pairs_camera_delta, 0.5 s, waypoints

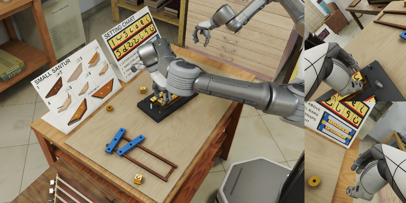R 268 -326 1598, 1 71 70, -68 -51 53, 40, tips 14 23 134, 26 79 135, 7 79 135, -11 43 71. L 42 -6 1347, 1 72 70, -68 -50 53, 20, tips 16 -32 134, 25 -69 135, 6 -68 135, -12 -47 60. Base. Camera 1843, 0 -72 -70

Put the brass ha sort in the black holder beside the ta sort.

R: position x=+0 y=+0 z=+0 rotation rx=+0.1 ry=+0.0 rz=+0.0 grip=+1 thumb thumb_x=+0 thumb_y=+0 thumb_z=+0 index index_x=+0 index_y=+0 index_z=+0 middle middle_x=+0 middle_y=-1 middle_z=+0 ring ring_x=+0 ring_y=+0 ring_z=+0 | L: position x=+0 y=+0 z=+2 rotation rx=-0.1 ry=+0.2 rz=+0.3 grip=-15 thumb thumb_x=-2 thumb_y=-21 thumb_z=-7 index index_x=-1 index_y=+11 index_z=-3 middle middle_x=+0 middle_y=+11 middle_z=-4 ring ring_x=+0 ring_y=+0 ring_z=+0 | base forward=+0 left=+0 turn_left=+0.0
